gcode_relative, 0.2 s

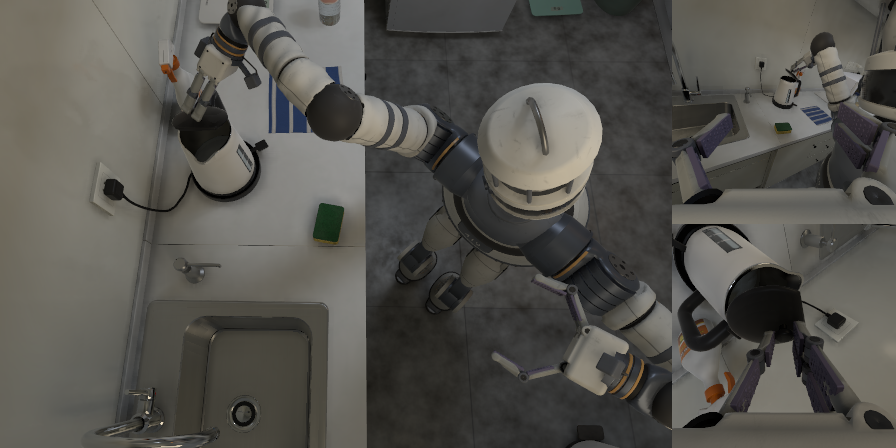R 345 -590 286, 67 -12 -73, 71 37 60, 23. L 253 119 402, 22 -96 -20, -93 -26 24, 120. Camera 498 -12 1104, -21 -22 -95, -72 70 -1

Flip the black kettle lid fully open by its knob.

T1 G91 G1 X-5.9 Y-6.9 Z4.3 A5.9 B-5.2 C-1.6 S14.8
